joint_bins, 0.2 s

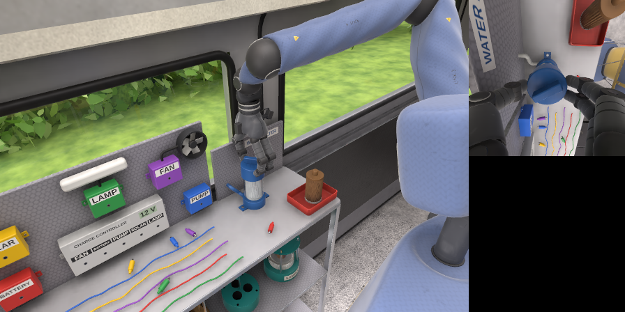R joints 147 24 -115 116 -67 46 1, 590 -47 156, 0 0 -100, -100 3 0, 64, tips 0 -45 173, 15 42 174, -15 42 174. Torso joints 356. Camera -15 420 676, 70 -47 -54, -59 -80 -7

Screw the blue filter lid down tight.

124 129 133 128 122 126 197 82 128 128 128 128 128 128 128 128 128 128
